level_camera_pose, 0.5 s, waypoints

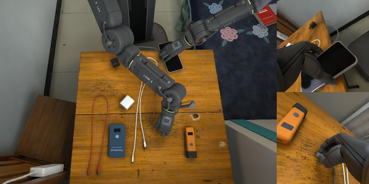R 115 880 152, 2 100 5, -29 5 -95, 6, tips 14 33 101, 20 51 104, 5 51 103, -8 34 55, -18 33 49. L 149 883 511, -2 100 6, 96 0 27, 74, tips 13 5 105, 18 -81 105, 4 -82 105, -10 -82 102, -23 -75 92. Base. Camera 1551, 0 94 34, 100 0 0
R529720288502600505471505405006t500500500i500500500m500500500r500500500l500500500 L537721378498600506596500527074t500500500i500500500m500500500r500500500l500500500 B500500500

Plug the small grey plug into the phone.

R528720287510597522475524406000t500509498i499493499m499494499r500500496l501501497 L537721378498600506596500527058t500479502i500513501m500507500r500502500
